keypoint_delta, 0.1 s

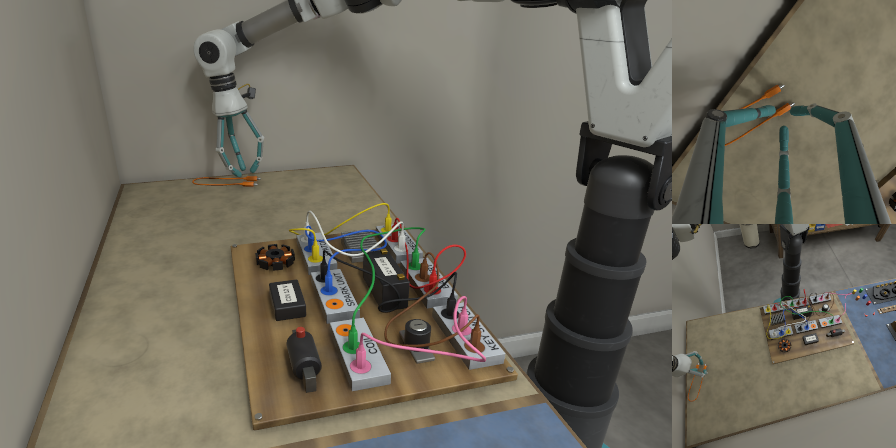R -228 439 1200, 15 99 2, 42 -5 -91, 28, tips 0 -22 199, 15 9 200, -20 11 199. Base. Camera 474, 0 44 90, 100 0 0

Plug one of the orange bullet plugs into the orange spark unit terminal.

R499522500498501504502500495t500500500i500500500m500500500 B500500500
